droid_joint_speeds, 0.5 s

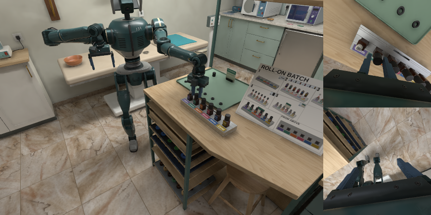R joints 111 54 -91 120 -71 98 -112, 366 -199 232, 0 0 -100, 0 -100 0, 110. L joints 88 -13 88 40 92 90 101, 631 304 100, 0 0 -100, 78 62 0, 32. Torso joints 445. Base. Camera 1470 -74 685, -79 16 -60, 22 97 -4

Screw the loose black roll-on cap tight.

[0.00, 0.00, 0.00, 0.00, 0.00, 0.00, 0.00, 0.00, 0.00, -0.02, 0.00, 0.02, -0.01, -0.01, 1.96, 0.71, 0.000, 0.000, 0.000, 0.000]
